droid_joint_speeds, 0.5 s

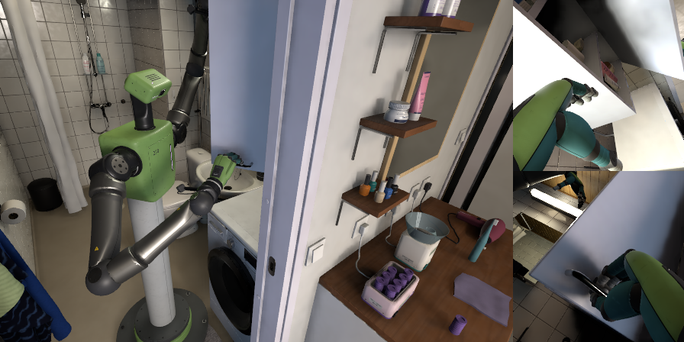R joints 35 50 -24 122 -34 29 115, 442 -76 1270, 23 93 -28, 2 28 96, 0, tips 14 42 122, 20 50 124, 4 50 122, -12 54 122, -27 54 109. L joints -4 137 70 72 134 -104 14, 300 250 1602, 8 -4 -100, -89 45 -9, 96, tips 15 12 123, 21 -106 124, 4 -106 125, -13 -107 122, -28 -104 102. Camera 694 -925 1695, -17 87 -46, 97 22 6

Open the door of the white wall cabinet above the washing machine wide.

[-0.10, -0.03, 0.42, -0.61, 0.36, 0.91, -0.27, 1.00, -0.001, 0.003, 0.001, 0.000, -0.003, 0.001, 0.000, 0.000, 0.000, 0.000, 0.000, 0.000, 0.000, 0.000, 0.000, 0.00, 0.00, 0.00, 0.00, 0.00, 0.00, 0.00, 0.00, 0.000, 0.000, 0.000, 0.000, 0.000, 0.000, 0.000, 0.000, 0.000, 0.000, 0.000, 0.000, 0.000, 0.000, 0.000]
